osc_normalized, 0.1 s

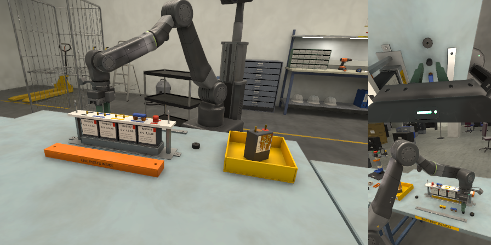R 609 -169 46, -1 0 -100, -92 -40 1, 31. Base. Camera 1039 566 321, -75 -58 -33, -62 78 3

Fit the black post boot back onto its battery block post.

[0.000, 0.001, -0.025, 0.000, 0.000, 0.000, 0.43, 0.000, 0.000, 0.000]
